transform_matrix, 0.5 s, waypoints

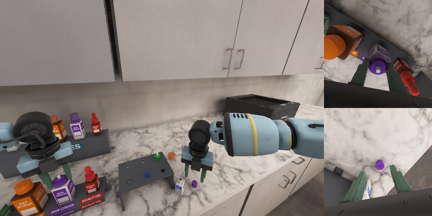R 522 -134 56, 0 0 -100, -37 -93 0, 51. L 462 350 114, 1 0 -100, 65 -76 0, 37. Base. Camera 198 0 471, 94 0 -34, 0 -100 0
right matrix: 0.930 -0.368 0.000 0.522 -0.368 -0.930 0.000 -0.134 0.000 0.000 -1.000 0.056; gripper: 0.051
left matrix: 0.761 0.649 0.008 0.462 0.649 -0.761 0.002 0.350 0.007 0.004 -1.000 0.114; gripper: 0.037
base: 0.000 0.000 0.000

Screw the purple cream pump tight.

right matrix: 0.930 -0.368 -0.001 0.522 -0.368 -0.930 -0.001 -0.134 -0.001 0.001 -1.000 0.056
left matrix: 0.934 -0.358 0.011 0.464 -0.358 -0.934 0.005 0.351 0.008 -0.008 -1.000 0.112; gripper: 0.033
